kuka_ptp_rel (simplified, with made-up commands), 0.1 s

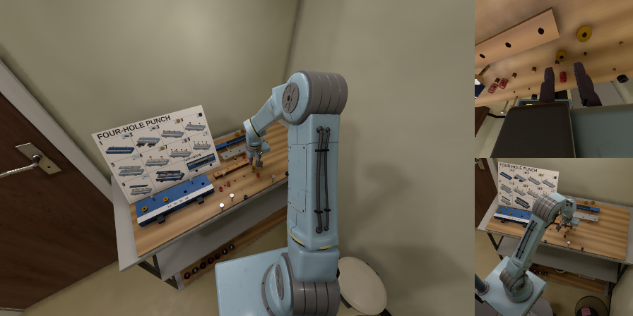R joints 12 33 15 109 -24 46 -14, 540 -9 68, 0 1 -100, 21 -98 -1, 29. Torso joints 472. Head -12 45. Camera 20 168 642, 69 -14 -71, -20 -98 0

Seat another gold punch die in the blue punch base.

PTP_REL {A1 0.01, A2 0.24, A3 -0.08, A4 0.10, A5 0.02, A6 -0.39, A7 0.12}
GRIP(29.1)
